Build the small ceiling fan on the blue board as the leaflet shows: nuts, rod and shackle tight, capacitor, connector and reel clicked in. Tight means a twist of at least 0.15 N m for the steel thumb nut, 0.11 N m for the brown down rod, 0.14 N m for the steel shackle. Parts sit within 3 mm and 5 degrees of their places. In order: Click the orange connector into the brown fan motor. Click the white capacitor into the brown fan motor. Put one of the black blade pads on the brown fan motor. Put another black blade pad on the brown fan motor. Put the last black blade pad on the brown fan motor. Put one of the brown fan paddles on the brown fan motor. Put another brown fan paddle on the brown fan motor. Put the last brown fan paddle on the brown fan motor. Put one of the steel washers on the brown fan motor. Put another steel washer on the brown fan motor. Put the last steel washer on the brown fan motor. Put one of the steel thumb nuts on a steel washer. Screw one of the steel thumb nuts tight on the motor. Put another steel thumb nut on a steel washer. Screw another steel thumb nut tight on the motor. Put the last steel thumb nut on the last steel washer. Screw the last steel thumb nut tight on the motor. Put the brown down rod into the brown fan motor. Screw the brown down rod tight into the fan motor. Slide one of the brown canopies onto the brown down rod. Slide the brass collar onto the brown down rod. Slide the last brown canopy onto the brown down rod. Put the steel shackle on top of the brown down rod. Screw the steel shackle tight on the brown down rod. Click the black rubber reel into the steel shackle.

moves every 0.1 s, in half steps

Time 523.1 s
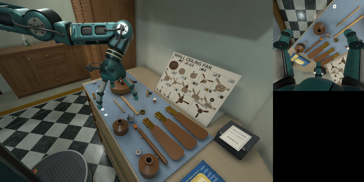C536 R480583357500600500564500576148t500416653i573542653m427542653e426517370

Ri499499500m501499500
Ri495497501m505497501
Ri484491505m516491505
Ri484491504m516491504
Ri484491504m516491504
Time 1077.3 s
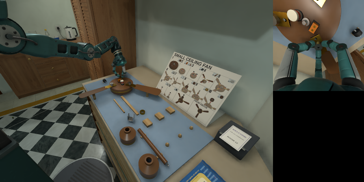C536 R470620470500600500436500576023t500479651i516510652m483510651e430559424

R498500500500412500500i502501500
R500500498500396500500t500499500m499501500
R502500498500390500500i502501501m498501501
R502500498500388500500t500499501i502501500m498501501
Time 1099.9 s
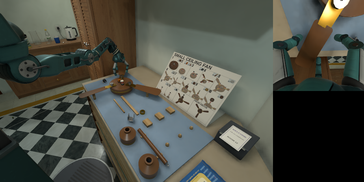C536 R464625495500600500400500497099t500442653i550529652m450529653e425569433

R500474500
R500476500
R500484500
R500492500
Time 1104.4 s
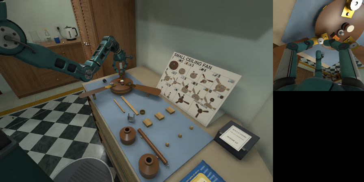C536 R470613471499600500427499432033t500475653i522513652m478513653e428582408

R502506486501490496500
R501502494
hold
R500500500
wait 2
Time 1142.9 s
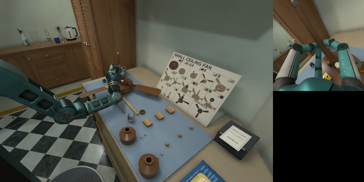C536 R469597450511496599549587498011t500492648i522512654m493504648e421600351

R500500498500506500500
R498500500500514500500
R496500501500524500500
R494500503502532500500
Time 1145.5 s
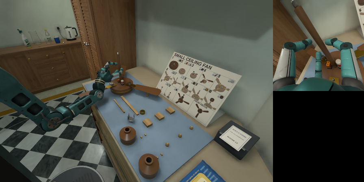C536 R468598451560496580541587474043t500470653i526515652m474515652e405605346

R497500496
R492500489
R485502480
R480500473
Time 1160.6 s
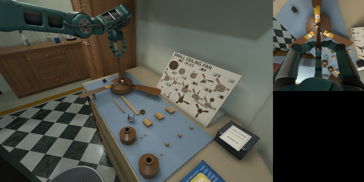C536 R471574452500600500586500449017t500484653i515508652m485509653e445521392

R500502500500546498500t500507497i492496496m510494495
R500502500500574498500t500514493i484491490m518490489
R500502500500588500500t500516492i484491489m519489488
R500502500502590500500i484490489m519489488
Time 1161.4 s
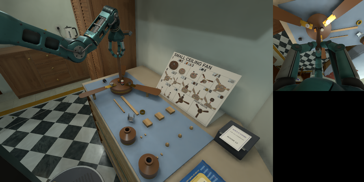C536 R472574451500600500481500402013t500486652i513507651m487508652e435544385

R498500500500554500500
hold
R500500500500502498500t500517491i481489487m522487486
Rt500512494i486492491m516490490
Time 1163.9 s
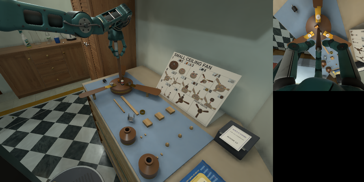C536 R471573452500600501588500452025t500479652i518511652m482510653e445521392

R500502500498506500500t500505500i496498500m505497500
R498500500500508500500t500504500i495497500m504498500
R500502500502518500500t500505497i492496496m508496496
R500502500500546500500t500510495i486492492m515491491
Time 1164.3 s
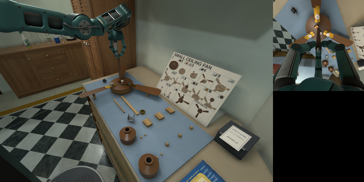C536 R471574452500600500584500445016t500484653i514508653m486508653e445524391

R500502500500574500500t500512493i485491490m517490489
R500502500500588500500
R498500500500590500500t500514492i483490489m519489487
R498500500500592500500t500518490i479488485m523486483
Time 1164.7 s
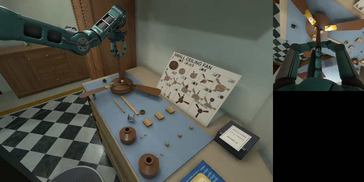C536 R472574451500600500546500411013t500485651i513507651m487508652e440538387

R500500500500592500500t500520488i476486482m527484480
R500500500500590500500t500521488i475485482m527484480
R498500502500584498500i475485481m527484479
R498500502500554498500m527484479
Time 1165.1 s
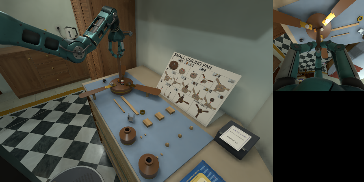C536 R471574451500600500474500403012t500485651i512507651m487507652e433545386

hold
R500500502500502500500
R500498502500500500500t500519489i477487484m525485482
Rt500521487i475485481m527484479
Rt500516491i480489487m521487485
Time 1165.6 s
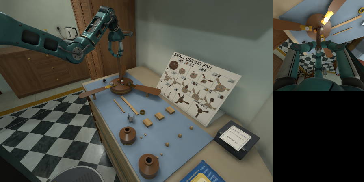C536 R471574451500600500465500406012t500485651i512507651m487507652e432546386

R500498502500498500500t500506497i493496496m508495496
R500498502500494500500t500499500i501500500m499500500
R500498502500490500500t500499500
R500498500500482500500t500498500i501501500m499501500
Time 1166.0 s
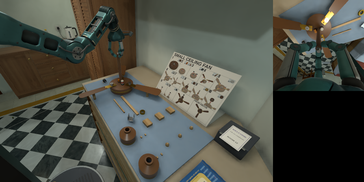C536 R471574452500600500470500405017t500483651i515508652m485509652e433546386

R500500500500454500500t500498500m499501500
R500500500500424500500t500497500i502501499m498501499
R500500500500410500500t500499500
R500498500500408502500
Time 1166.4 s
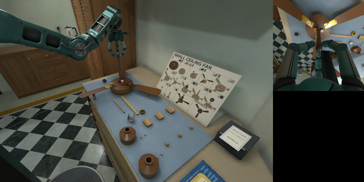C536 R471574452501600500524500403021t500481651i516509651m484509651e437542386

R502500500500408502500t500499500i501501500m498501500
R502500500500410500500t500498501i502501501m498501501
R500500500500414500500t500497501m498501501
R500498500500418500500i502501501
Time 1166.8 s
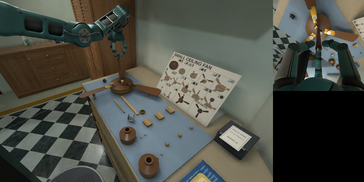C536 R471574452500600500578500438025t500479652i518510652m482511652e443529389

R500498500500442500500
R500498500500474502500
hold
hold
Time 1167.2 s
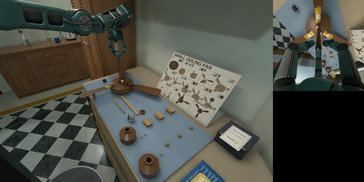C536 R471574452500600500589500454027t500478652i519511652m481511652e446519392

hold
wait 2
R500502498
hold
hold
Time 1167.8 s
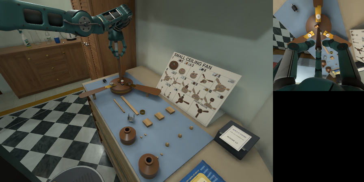C536 R471574451500600500588500453027t500478652i519511652m481511652e446520392

hold
R500500500500502500500t500503500i498499500m503498500
R500500502500504500500t500505500i497498500m504498500
R500500500500506500500m504498500
R500498500500506500500t500505500i497498500m504498500
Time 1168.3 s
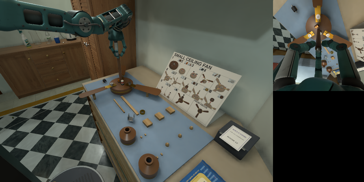C536 R471574452500600500587500452021t500482652i517510652m484509652e445521392

R500500500500508500500i497498500m504498500
R500502500500516500500t500499500i497498501m501500500
R500502500500546498500t500505498i496498498m506496497
R502504500500574498500t500513493i486492491m516490490
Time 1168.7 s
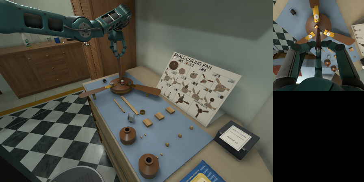C536 R472574451500600500577500437016t500483653i514508653m486508653e444527390

R500502500500588500500t500519490i480488486m523487485
R500502500500592500500t500519489i480488486m523487484
R500500500502592500500t500519489i480488486m523486484
R500500500502592500500t500520489m524486483
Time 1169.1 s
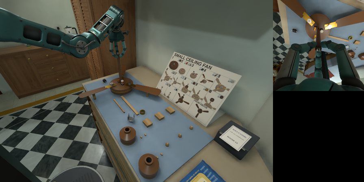C536 R472574451500600500530500405013t500485652i512507651m487507652e438541386

R500500500500590500500i478487484m525485482
R500500500500584500500t500521488m525485482
R500500502500554498500m525485482
Rm525485482
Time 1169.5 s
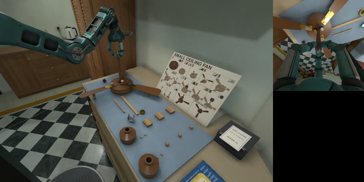C536 R471574451500600500469500405013t500485652i512507651m487507652e433546386

Ri478487484m525485482
R500500500500500500500
Rt500519490i480488487m523486485
Rt500518491i482489488m521487486
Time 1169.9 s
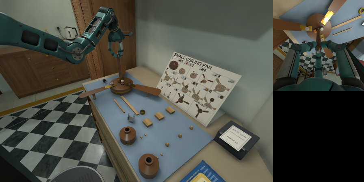C536 R471574451500600500466500406013t500485652i512507651m487507652e432546386

Rt500511495i489493494m514491492
R500498502500498500500t500504498i496497498m505497498
R500498502500496500500t500500499i500500499m499500500
R500498500500492500500t500499500i501500500
R500498500500482500500t500499499i501501499m499501499
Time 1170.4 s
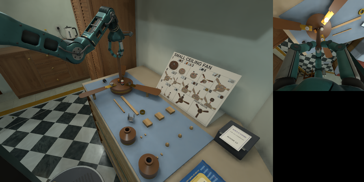C536 R471574451500600500469500405017t500483652i514508651m485508652e433546386

R500500500500454500500t500498500i501501500m499501500
R500500500500424500500t500497500i502501500m497502500
R502500500500410500500i502501500m498501500
R502498500500408500500
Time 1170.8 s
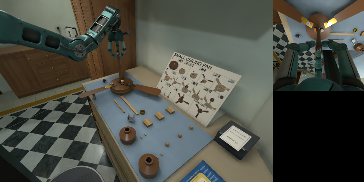C536 R471574452501600500516500401022t500480652i516509651m483510652e437542386

R502500500500408500500t500499500m498501500
R500500500500410502500t500498500i501501501
R500500500500414502500i502501501
R500498500500418500500
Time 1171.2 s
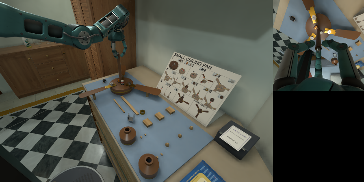C536 R471574451500600500568500427025t500479652i518510652m482511652e443529389

R500498500500444500500
R500498500500476500500
Rm499500500
R500500500
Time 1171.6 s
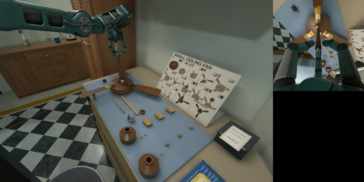C536 R472574451500600500588500453027t500478652i519511652m481511652e445520392

Rm501500500
Rt500504500i496498500m504498500
R500500500500504500500
Ri496498500m504498500
R500500500500504500500t500504500i496498500m504498500
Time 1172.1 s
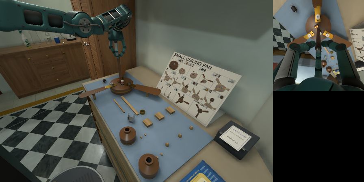C536 R471574452500600500588500452020t500482652i516509652m484509652e445521392

R500500500500508500500m504498500
R500502500500514500500t500501500i499499499m502499499
R500502500500536500500t500507496i489494494m512493493
R500504500500566500500t500514492i481489487m520489487
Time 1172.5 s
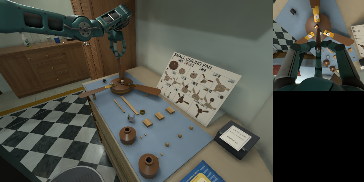C536 R472574452500600500583500444016t500483652i514508652m486508653e444526390

R500502500500586500500t500518490i477486484m524486483
R500502500500592500500t500521488i474485481m527484480
R500500500500592500500i474485481
R498500500502590500500t500521488m527484480
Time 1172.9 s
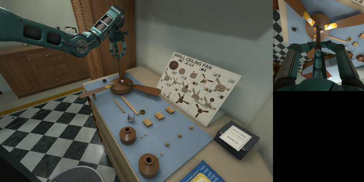C536 R472574451500600500527500404012t500485651i512507651m487507651e439540386

R498500500502590500500
R498500500500590500500
R500500502500564500500
R500500502500528498500
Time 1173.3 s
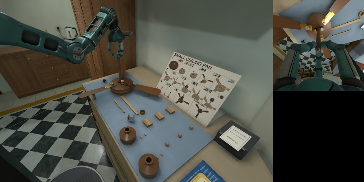C536 R472574451500600500472500404012t500485651i512507651m487507651e433546386

hold
Rt500520488i475485482m526485481
Rt500514493i482490489m519489488
Rt500506497i492495496m509495495
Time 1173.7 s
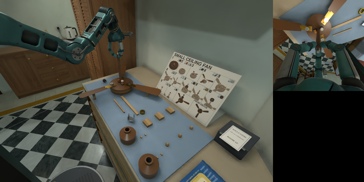C536 R472574451500600500466501406013t500485651i512507651m487508651e432546386

R500498502500496500500t500499500i499500500m501500500
R500498502500492500500i501500500m499500500
R500500500500488500500t500499500i501501500m499501500
R500500500498464500500t500498500i501501499m499501499
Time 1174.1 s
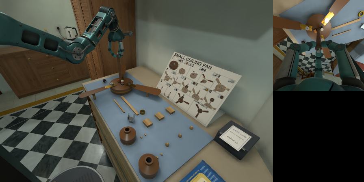C536 R472574451501600500471501404017t500483651i514508652m485509652e433546386

R500500500498432500500t500497500i502501499m498501499
R500500500500414500500
R500500500500408502500t500499500
R502500498500408502500i502501500m498501500
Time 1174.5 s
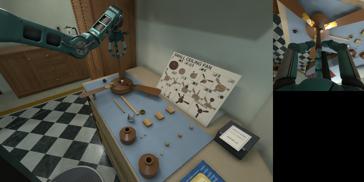C536 R471574451500600500535499406022t500480652i516509651m483510651e438540386

R502498500500408502500t500499500i502501501m498501501
R502500500500410500500t500498501i502501501
R500500502500416500500i502501501
R500500500500436500500
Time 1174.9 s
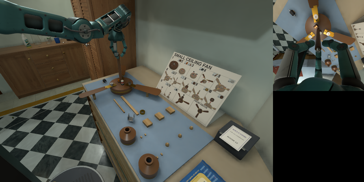C536 R472574452500600500584499445026t500479652i518511652m481511652e444526390

R498498500500466502500t500499500m499500500
hold
hold
hold
R500500500500502500500t500505500i497498500m504498500
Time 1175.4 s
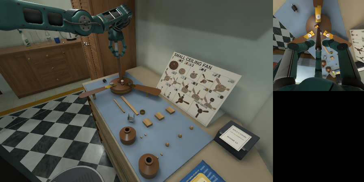C536 R471574451500600500588500453027t500478652i519511652m481511652e446519392

R500500500500504500500
R500500500500506500500t500505500i496498500
R500500500500506500500t500505500i496498500m504498500
R500500500500508500500i496498500m504498500
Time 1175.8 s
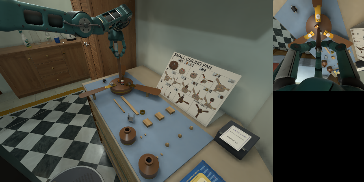C536 R471574452500600500587500450018t500484652i515509652m485509652e445521392

R500500500502516500500t500504498i495497497m505497497
R502502500500546500500t500512493i485491490m516491490
R502502500500574500500t500519489i477487484m523486484
R500502498500588498500t500518490i479488486
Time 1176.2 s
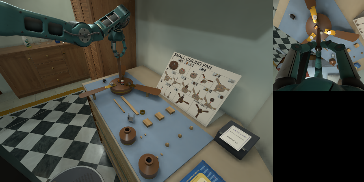C536 R471574452500600500567500425013t500486652i513507651m486508651e443531389

R500500498500590498500t500520488i476486483m525485482
R500500498500592500500i476486482m526485481
R500500500500592500500t500520488i475486482
R500500500500590500500t500521488
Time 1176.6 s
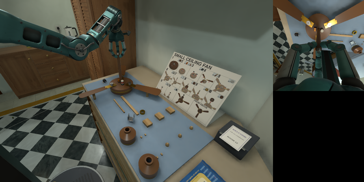C536 R472574452500600500505500400012t500486651i512507651m487508651e436543386

R500500498500584500500
R500500500502554500500
R498500500500520498500
Rt500518489i477487484m524486483
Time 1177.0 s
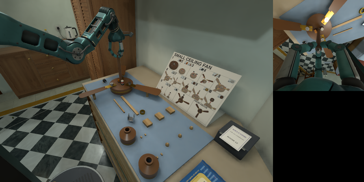C536 R472574452500600501466501406012t500486651i512507651m487508651e432546386

Rt500514492i483490489m519489488
Rt500511494i487492492m514491491
R500498500500498500500t500504499i495497498m505497498
R500498500500496500500t500499500i501500500m499500500
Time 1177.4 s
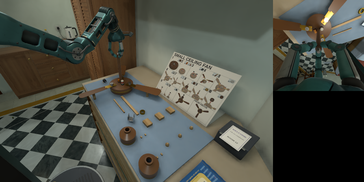C536 R472574452500600500466500406014t500485652i513508651m486508651e432546386

R500498500500492500500
R500498500500482500500t500499499i501501499m499501499
R500500500500454500500t500498499i501501499m499501499
R500500498500426500500t500497500i502501500m498501500
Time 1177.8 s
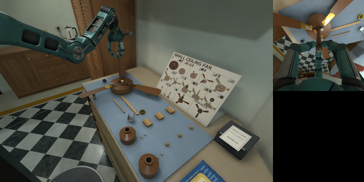C536 R471574452500600500483500401018t500483651i515509651m484509651e434545386

R502500498500410500500i502501500
R502498500500408502500
R502498500500408502500t500498501i502501501m498501501
R500500500500408500500t500497501i502501501
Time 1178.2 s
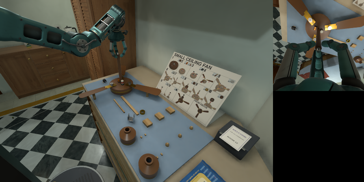C536 R472574451500600500548500412023t500481652i517510651m483510652e441537387

R500500502500412500500m498501501
R500498502500418500500
R500498500500444502500
R500500498500476502500
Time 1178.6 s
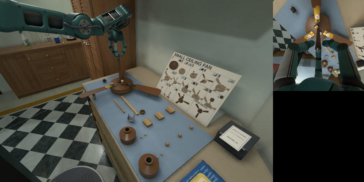C536 R472574452500600500586500449026t500478652i518511652m481511652e445521392

R500500498
hold
Rt500501500m501499500
Rt500505500i497498501m504497500
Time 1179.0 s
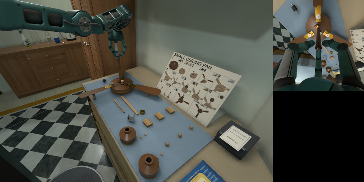C536 R471574451500600500588500453026t500479652i518511652m482511653e446520392

R500500500500504500500
Rt500505500i496498500m505497500
R500500500500506500500m502499500
R500500500500508500500t500508496i489494494m511494494
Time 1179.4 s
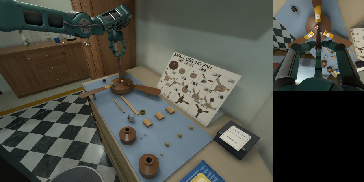C536 R471574451500600500586500450017t500484653i515509652m485508653e445521392

R500502500500512500500t500513493i483490490m517490489
R502502500500536500500t500513493m517490489
R502502500500568498500t500514493i482490490m518489489
R500502500500586498500t500515492i482489489m519489488
